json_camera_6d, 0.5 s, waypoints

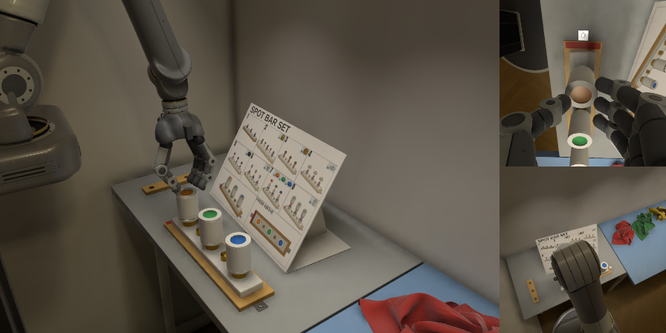R -157 36 1078, 9 94 34, 84 -25 48, 32, tips 0 -29 176, 30 25 178, 0 26 178, -30 27 178. Camera 664, -2 -90 -45
{"arm": {"position": [-0.157, 0.036, 1.078], "rotation": [-0.534, -0.245, 0.809, 0.841, -0.251, 0.479], "gripper": 0.032, "thumb": [0.000, -0.029, 0.176], "index": [0.030, 0.025, 0.178], "middle": [0.000, 0.026, 0.178], "ring": [-0.030, 0.027, 0.178]}}

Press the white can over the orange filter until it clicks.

{"arm": {"position": [-0.157, 0.039, 1.079], "rotation": [-0.534, -0.245, 0.809, 0.841, -0.251, 0.479], "gripper": 0.023, "thumb": [0.000, -0.023, 0.175], "index": [0.030, 0.021, 0.177], "middle": [0.000, 0.022, 0.177], "ring": [-0.030, 0.023, 0.177]}}
